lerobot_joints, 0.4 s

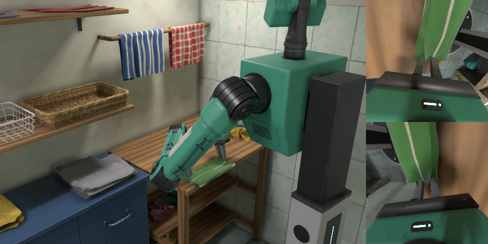R joints 35 19 -52 83 49 -106 -54, 515 -126 32, -30 -5 -95, 94 17 -30, 18. L joints 30 22 -49 90 51 -105 -33, 482 124 33, -30 -5 -95, -94 -17 31, 18. Torso joints 760. Base. Camera -669 1011 894, 74 -55 -38, -60 -80 0
{"right_j1.pos": 35.1, "right_j2.pos": 19.4, "right_j3.pos": -52.4, "right_j4.pos": 82.9, "right_j5.pos": 48.8, "right_j6.pos": -106.3, "right_j7.pos": -53.8, "right_grip.pos": 16, "left_j1.pos": 29.8, "left_j2.pos": 21.9, "left_j3.pos": -48.9, "left_j4.pos": 89.9, "left_j5.pos": 50.9, "left_j6.pos": -104.7, "left_j7.pos": -32.9, "left_grip.pos": 17, "t1.pos": 759.7, "forward.pos": 0.0, "left.pos": 0.0, "turn_left.pos": 0.0}

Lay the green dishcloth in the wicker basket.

{"right_j1.pos": 35.4, "right_j2.pos": 19.3, "right_j3.pos": -52.5, "right_j4.pos": 82.8, "right_j5.pos": 48.9, "right_j6.pos": -106.5, "right_j7.pos": -53.7, "right_grip.pos": 16, "left_j1.pos": 29.9, "left_j2.pos": 21.9, "left_j3.pos": -48.9, "left_j4.pos": 89.8, "left_j5.pos": 50.9, "left_j6.pos": -104.7, "left_j7.pos": -32.9, "left_grip.pos": 17, "t1.pos": 759.5, "forward.pos": 0.0, "left.pos": 0.2, "turn_left.pos": 0.0}
